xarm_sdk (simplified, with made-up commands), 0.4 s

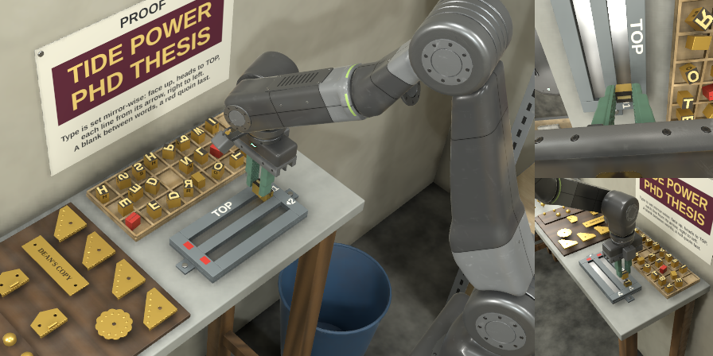R 521 -6 60, 0 0 -100, 99 -16 0, 20. Camera -40 883 1149, 37 -60 -71, -80 -59 8
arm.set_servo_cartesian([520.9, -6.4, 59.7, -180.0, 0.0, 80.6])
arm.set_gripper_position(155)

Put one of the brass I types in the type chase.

arm.set_servo_cartesian([521.7, -6.9, 36.5, -180.0, 0.0, 80.6])
arm.set_gripper_position(0)
